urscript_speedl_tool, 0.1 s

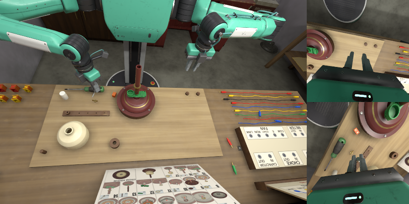R -187 565 378, 15 98 -11, 74 -18 -64, 11. L 253 473 479, -1 100 -1, 100 1 8, 26. Base. Camera 694, 13 86 50, 99 -15 0

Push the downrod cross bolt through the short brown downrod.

speedl(in_tool([0.198, 0.101, -0.024, 0.23, -0.87, -1.05]), a=5) # right
rq_move(255) # right
speedl(in_tool([0.000, 0.000, 0.000, 0.00, 0.00, 0.00]), a=5) # left
rq_move(194) # left
set_base([0.000, 0.000, 0.00])
